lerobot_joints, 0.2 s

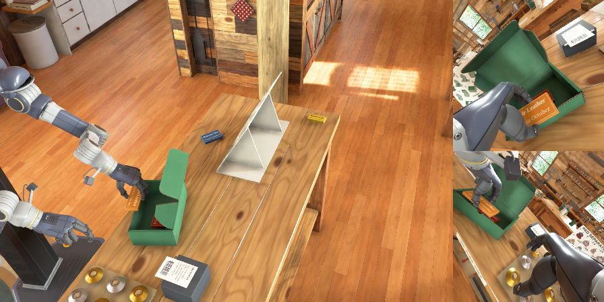R joints 61 31 -47 124 35 -95 1, 450 -256 172, 14 3 -99, 98 17 14, 82, tips 15 -2 124, 24 95 126, 6 95 126, -10 40 66, -21 40 59. L joints -2 52 -50 83 7 -95 55, 556 -24 126, 3 0 -100, -100 -8 -3, 45, tips 14 -15 124, 23 -75 126, 6 -75 125, -10 -43 55, -22 -42 51. Torso joints 565. Base. Camera 1132 -908 1169, -18 73 -66, 98 17 -9
{"right_j1.pos": 60.6, "right_j2.pos": 31.1, "right_j3.pos": -47.0, "right_j4.pos": 124.0, "right_j5.pos": 35.2, "right_j6.pos": -95.3, "right_j7.pos": 1.1, "right_grip.pos": 85, "right_thumb_x.pos": 15.4, "right_thumb_y.pos": -1.8, "right_thumb_z.pos": 124.3, "right_index_x.pos": 23.7, "right_index_y.pos": 94.6, "right_index_z.pos": 125.8, "right_middle_x.pos": 5.9, "right_middle_y.pos": 94.9, "right_middle_z.pos": 125.8, "right_ring_x.pos": -9.8, "right_ring_y.pos": 40.0, "right_ring_z.pos": 65.9, "right_little_x.pos": -21.1, "right_little_y.pos": 39.6, "right_little_z.pos": 59.0, "left_j1.pos": -2.3, "left_j2.pos": 51.7, "left_j3.pos": -49.8, "left_j4.pos": 82.9, "left_j5.pos": 7.0, "left_j6.pos": -94.8, "left_j7.pos": 54.7, "left_grip.pos": 47, "left_thumb_x.pos": 14.3, "left_thumb_y.pos": -14.8, "left_thumb_z.pos": 124.2, "left_index_x.pos": 23.0, "left_index_y.pos": -74.6, "left_index_z.pos": 125.5, "left_middle_x.pos": 6.5, "left_middle_y.pos": -75.2, "left_middle_z.pos": 125.4, "left_ring_x.pos": -10.0, "left_ring_y.pos": -43.1, "left_ring_z.pos": 55.5, "left_little_x.pos": -22.0, "left_little_y.pos": -41.5, "left_little_z.pos": 50.6, "t1.pos": 564.7, "forward.pos": 0.0, "left.pos": 0.0, "turn_left.pos": 0.0}

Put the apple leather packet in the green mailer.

{"right_j1.pos": 60.6, "right_j2.pos": 31.1, "right_j3.pos": -47.0, "right_j4.pos": 123.9, "right_j5.pos": 35.1, "right_j6.pos": -95.3, "right_j7.pos": 1.1, "right_grip.pos": 85, "right_thumb_x.pos": 15.5, "right_thumb_y.pos": -1.8, "right_thumb_z.pos": 124.4, "right_index_x.pos": 23.7, "right_index_y.pos": 94.6, "right_index_z.pos": 125.8, "right_middle_x.pos": 5.9, "right_middle_y.pos": 95.0, "right_middle_z.pos": 125.8, "right_ring_x.pos": -9.9, "right_ring_y.pos": 40.2, "right_ring_z.pos": 65.4, "right_little_x.pos": -20.9, "right_little_y.pos": 39.6, "right_little_z.pos": 59.1, "left_j1.pos": -2.8, "left_j2.pos": 53.8, "left_j3.pos": -48.4, "left_j4.pos": 77.4, "left_j5.pos": 8.0, "left_j6.pos": -91.1, "left_j7.pos": 52.9, "left_grip.pos": 32, "left_thumb_x.pos": 15.3, "left_thumb_y.pos": -29.7, "left_thumb_z.pos": 122.2, "left_index_x.pos": 22.1, "left_index_y.pos": -65.6, "left_index_z.pos": 124.1, "left_middle_x.pos": 6.3, "left_middle_y.pos": -68.6, "left_middle_z.pos": 123.6, "left_ring_x.pos": -10.2, "left_ring_y.pos": -42.9, "left_ring_z.pos": 55.6, "left_little_x.pos": -21.5, "left_little_y.pos": -41.6, "left_little_z.pos": 51.0, "t1.pos": 564.8, "forward.pos": -0.1, "left.pos": -0.2, "turn_left.pos": 0.0}
